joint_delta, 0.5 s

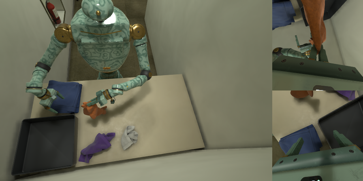R joints 28 43 -4 109 116 -138 1, 447 -337 241, 19 28 -94, 96 -27 11, 101. L joints 50 16 -54 99 80 -47 139, 487 -118 316, 27 -92 -29, 84 7 54, 8. Torso joints 409. Base. Camera 807 67 1186, -40 14 -90, 13 99 10

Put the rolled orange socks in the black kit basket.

R499499501500499500499500 L730649274543534865185497 B500500500
